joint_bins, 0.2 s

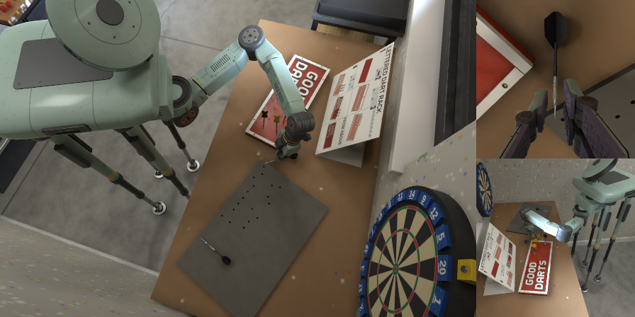R joints -36 106 85 114 64 88 -87, 592 -180 60, -17 -3 -99, 16 -99 0, 18. Torso joints 606. Base. Camera 406 -584 1096, 2 37 -93, 99 -11 -3

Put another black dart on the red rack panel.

129 126 131 129 131 126 128 38 128 128 128 128
